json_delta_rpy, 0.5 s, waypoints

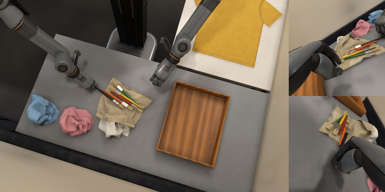R 464 -33 20, -3 -9 -100, 34 94 -9, 0, tips 17 40 123, 24 52 124, 6 51 124, -13 52 121. L 362 303 128, 22 -25 -94, -95 16 -26, 10, tips 17 -34 124, 25 -60 124, 6 -60 125, -14 -61 121. Base. Camera 670 349 1165, -19 -6 -98, -30 95 0

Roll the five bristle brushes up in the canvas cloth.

{"right": {"position": {"x": 0.5, "y": 2.5, "z": -2.3}, "thumb": {"thumb_x": 0.8, "thumb_y": 2.7, "thumb_z": -1.3}, "index": {"index_x": 0.0, "index_y": -2.3, "index_z": -0.8}, "middle": {"middle_x": 0.0, "middle_y": -0.8, "middle_z": 0.0}, "ring": {"ring_x": -0.2, "ring_y": 0.0, "ring_z": 0.0}}, "left": {"position": {"x": 0.1, "y": 0.1, "z": 0.0}, "grip": 0.11, "index": {"index_x": 0.1, "index_y": -0.2, "index_z": 0.1}, "middle": {"middle_x": 0.0, "middle_y": 0.1, "middle_z": 0.0}, "ring": {"ring_x": -0.3, "ring_y": -0.1, "ring_z": 0.0}}, "base": {"forward": 0.2, "left": 0.0, "turn_left": 0.0}}
